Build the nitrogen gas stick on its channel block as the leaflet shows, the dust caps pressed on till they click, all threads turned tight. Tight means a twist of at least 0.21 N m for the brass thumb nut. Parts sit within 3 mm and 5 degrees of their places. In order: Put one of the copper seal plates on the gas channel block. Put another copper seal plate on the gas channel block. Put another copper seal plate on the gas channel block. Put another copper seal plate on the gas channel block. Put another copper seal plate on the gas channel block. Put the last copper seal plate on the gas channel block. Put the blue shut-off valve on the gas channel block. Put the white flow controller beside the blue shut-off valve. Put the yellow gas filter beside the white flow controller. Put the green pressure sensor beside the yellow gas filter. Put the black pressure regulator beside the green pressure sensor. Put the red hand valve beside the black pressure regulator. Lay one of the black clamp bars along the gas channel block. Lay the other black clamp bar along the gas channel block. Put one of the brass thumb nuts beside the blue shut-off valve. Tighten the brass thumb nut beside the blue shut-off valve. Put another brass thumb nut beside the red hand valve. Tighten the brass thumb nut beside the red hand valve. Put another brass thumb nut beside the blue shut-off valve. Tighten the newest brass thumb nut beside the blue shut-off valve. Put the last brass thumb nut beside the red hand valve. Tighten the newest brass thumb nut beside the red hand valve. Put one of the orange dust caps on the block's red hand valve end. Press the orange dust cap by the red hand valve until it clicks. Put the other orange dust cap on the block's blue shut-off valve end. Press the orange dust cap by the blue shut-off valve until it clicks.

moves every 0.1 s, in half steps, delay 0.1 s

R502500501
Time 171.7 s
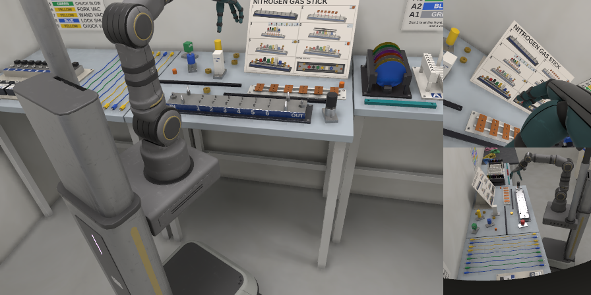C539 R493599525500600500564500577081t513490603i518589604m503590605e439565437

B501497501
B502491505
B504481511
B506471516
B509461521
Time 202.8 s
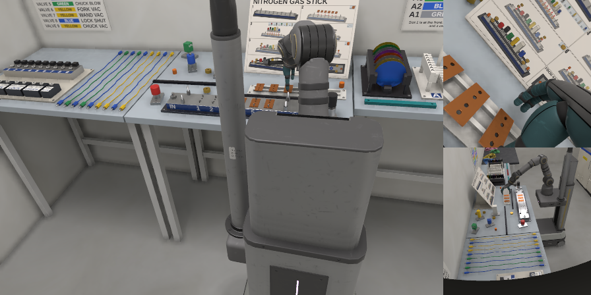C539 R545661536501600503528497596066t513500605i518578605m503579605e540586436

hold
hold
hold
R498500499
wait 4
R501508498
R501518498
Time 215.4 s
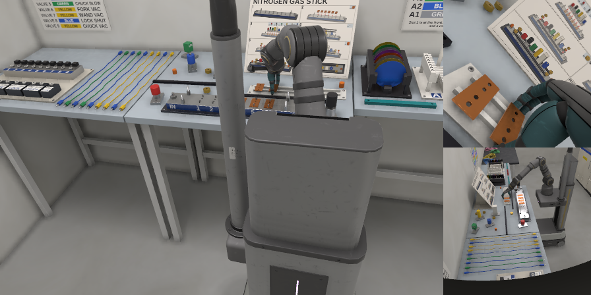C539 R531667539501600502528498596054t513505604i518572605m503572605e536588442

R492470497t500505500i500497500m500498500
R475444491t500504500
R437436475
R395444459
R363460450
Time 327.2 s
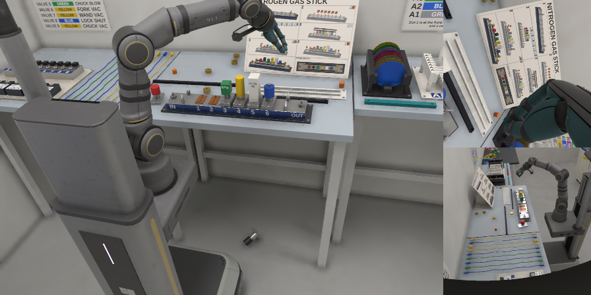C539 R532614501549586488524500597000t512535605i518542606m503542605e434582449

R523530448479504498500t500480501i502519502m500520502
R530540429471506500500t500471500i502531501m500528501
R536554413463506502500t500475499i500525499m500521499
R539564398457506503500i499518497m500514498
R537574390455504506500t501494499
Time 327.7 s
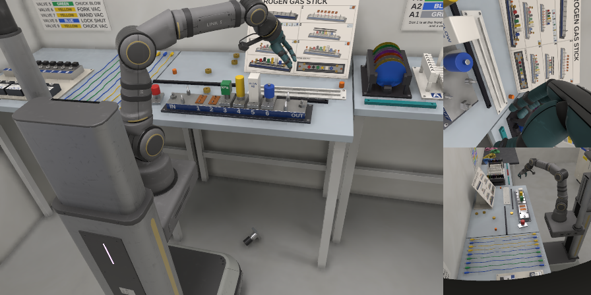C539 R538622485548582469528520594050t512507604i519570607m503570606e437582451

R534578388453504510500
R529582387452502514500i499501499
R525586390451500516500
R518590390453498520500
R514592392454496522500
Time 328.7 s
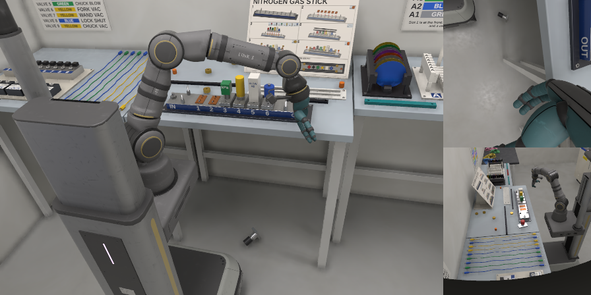C539 R545657440532559426509576564056t513505604i517574605m503573605e453589460

R479610409467486538500
R472612412470484542500
R467614416473482544500
R463616422476480544500
R457618428480480544500
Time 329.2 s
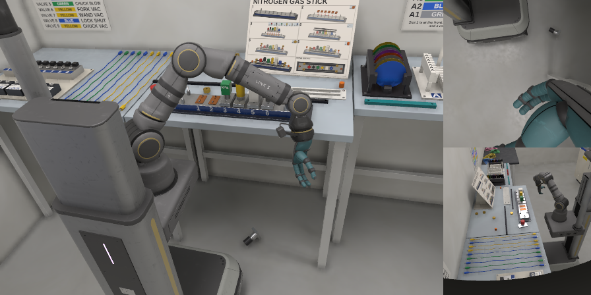C539 R539680421526549417479587545056t513505604i517574605m503573605e466599463

R450618434483478547500
R444618439485478548500e554570502
R440618446490476548500e549572502
R437616454493476546500
R439606462497478541500
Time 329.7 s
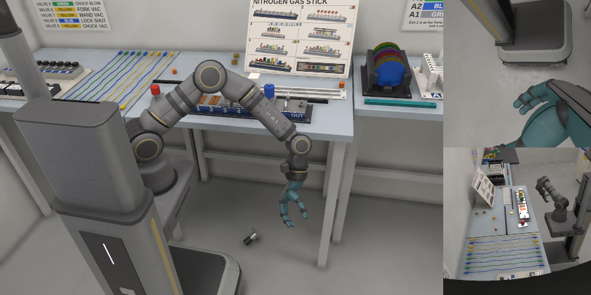C539 R529705407523548415445578529056t513505604i517574605m503573605e478612463

R443590470497482537500
R453570481500484529500
R464552488500488522500
R478530493
R489514498
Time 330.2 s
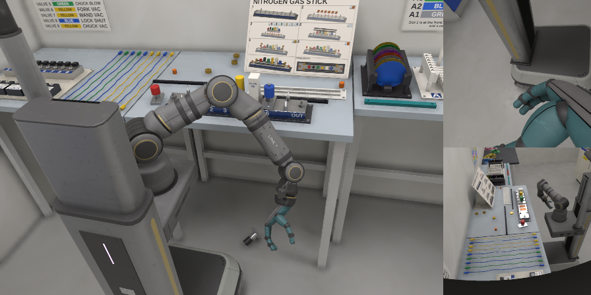C539 R518722402522552417425563520056t513505604i517574605m503573605e484623462

hold
R499500502
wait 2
Re502498494
R500498500499500502500e503490473
Re505484456
Re504480443
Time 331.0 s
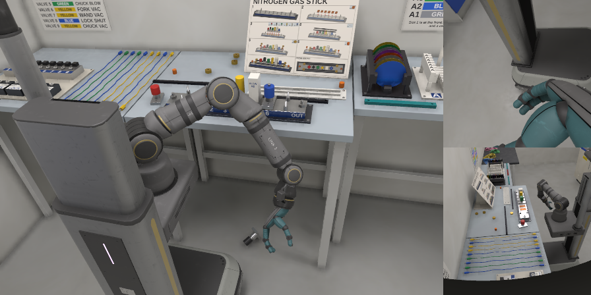C539 R517723402522552417424562519056t513505604i517574605m503573605e485624460

Re503482442
hold
hold
hold
hold
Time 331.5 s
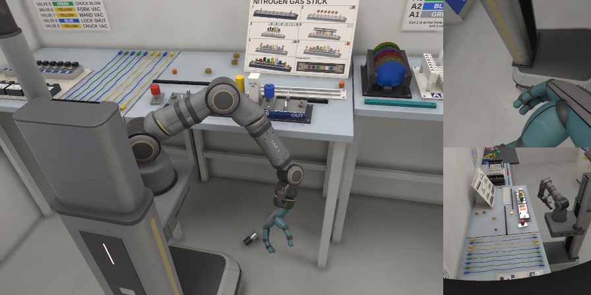C539 R518723402521552417424562519056t513505604i517574605m503573605e485621451

hold
R499502502
R499506502
R499514502e501512496
R502522501e499522494
R500530500e498532496
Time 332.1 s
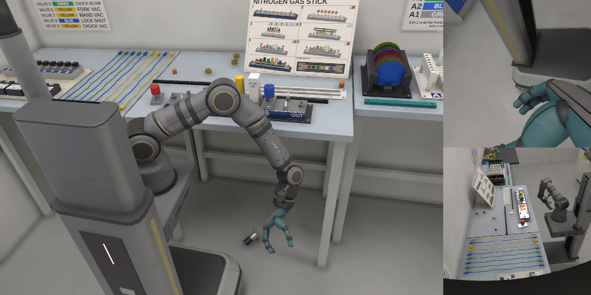C539 R517724402521552417424562519056t513505604i517574605m503573605e486622451

R500538500e498538499
R500546500e500546500
R500554500e502552501
R500560500e503558499
R499560502e503558499
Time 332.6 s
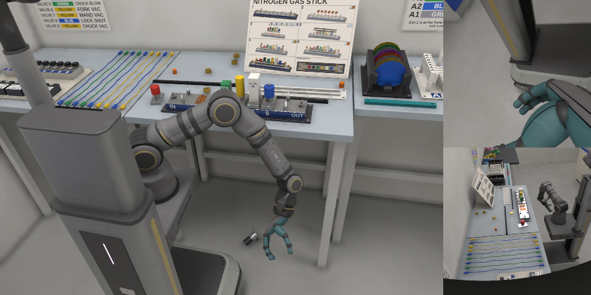C539 R518734402521552417424562519056t513505604i517574605m503573605e486630450

R499558502e501556498
R501552503e500552500
R502550501e500550500
R502546501e499548502
R500550500e500550500
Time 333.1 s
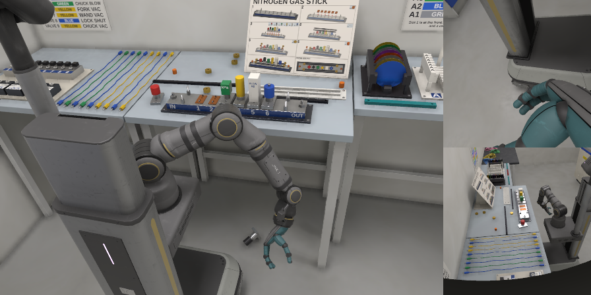C539 R518745402521552417424562519056t513505604i517574605m503573605e486642450

R499548502e499548502
R499548502e500548500
R499546502e500546500
R500544500e498544499
R500548500e500548500
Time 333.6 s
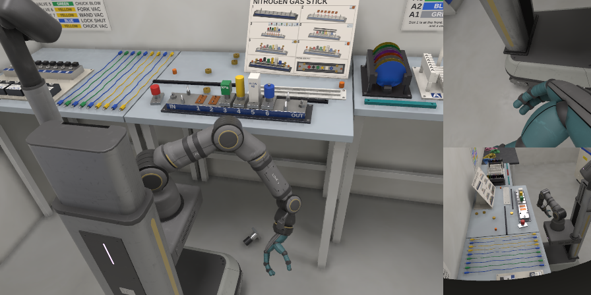C539 R518756402521552417424562519056t513505604i517574605m503573605e486652450

R500546500e500548500
R500548500e500548500
R500544500e497546501
R500550500e498550499
R499552502e497552501
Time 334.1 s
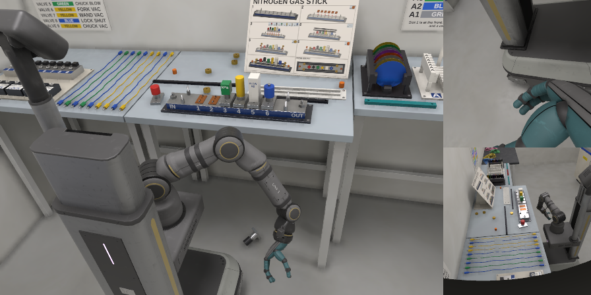C539 R518766402521552417424562519056t513505604i517574605m503573605e486662450

R499556502e500556500
R499554502e500554500
R500552500e500554500
R500554500e500556500
R500558500e500558500
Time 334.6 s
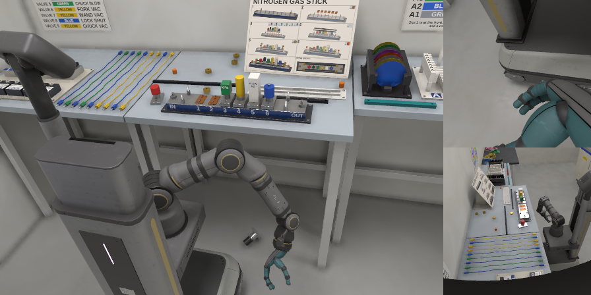C539 R518778402521552417424562519056t513505604i517574605m503573605e486676450

R502556501e500556500
R502554501e500554500
R500550500e500550500
R499548502e500548500
R500548500e500548500
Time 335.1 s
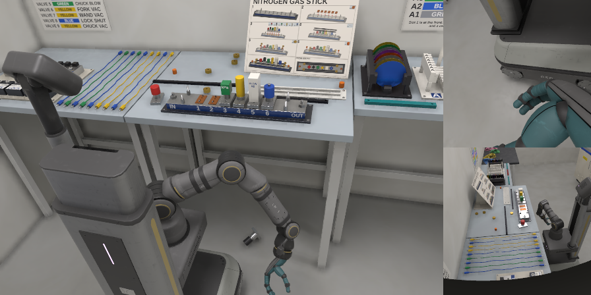C539 R518788402521552417424562519056t513505604i517574605m503573605e486685450

R500546500e500548500
R500546500e499548502
R500548500e499548502
R499550502e500550500
R500550500e500550500
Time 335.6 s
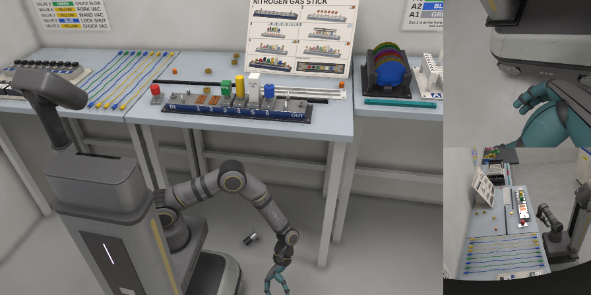C539 R518798402521552417424562519056t513505604i517574605m503573605e486695451

R500550500e498550499
R500552500e500552500
R500550500e500550500
R499548502e500548500
R500546500e500548500
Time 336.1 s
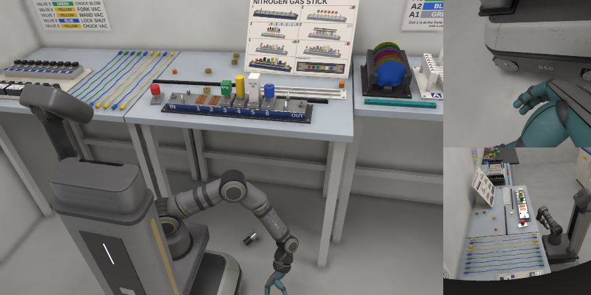C539 R518810402521552417424562519056t513505604i517574605m503573605e486708450

R500548500e500548500
R500546500e498546499
R502544501e497544501
R499538502e496542499
R500532500e494534501
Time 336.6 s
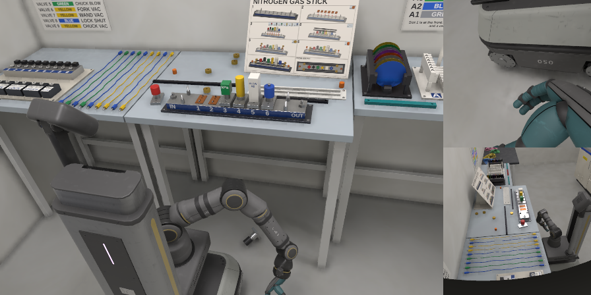C539 R518819402521552417424562519056t513505604i517574605m503573605e486716450

R500524500e497528501
R500516500
hold
hold
hold
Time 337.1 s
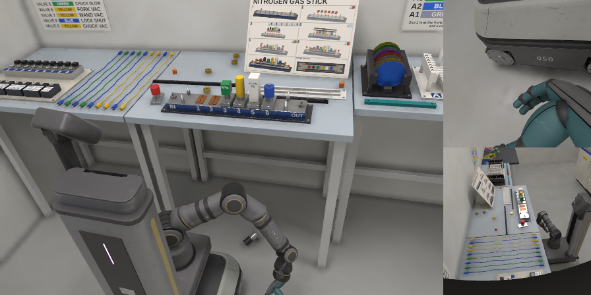C539 R518823402521552417424562519056t513505604i517574605m503573605e485721451

R507506514499492502500
R513512530498482506500
R520520554496470509500
R523528570494460513500
R527534590492448516500
R528540603491440518500
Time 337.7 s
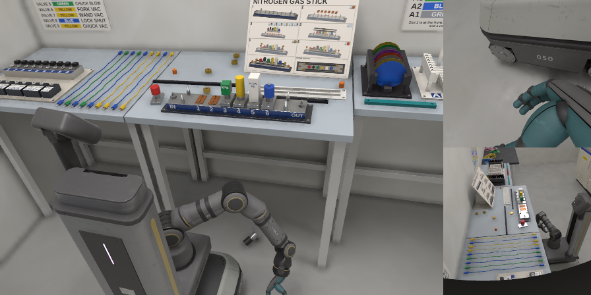C539 R521826409530552420419559507056t513505604i517574605m503573605e486723455

R526542613490436519500
R521542617488436518500
R514542620486434517500
R509542621486434514500
R501542621486434514500
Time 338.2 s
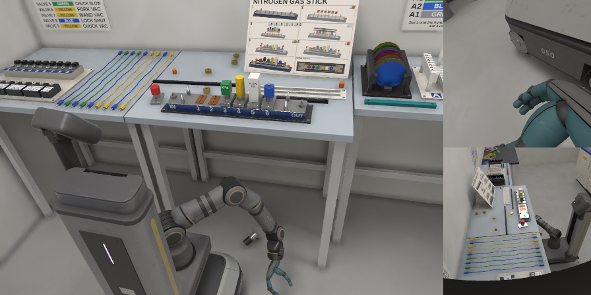C539 R526834432556552435418547466056t513505604i517574605m503573605e483732471

R494544621486434514500
R487542621483434515500
R481542622484434513500
R475542620482434512500
R469542619483434511500
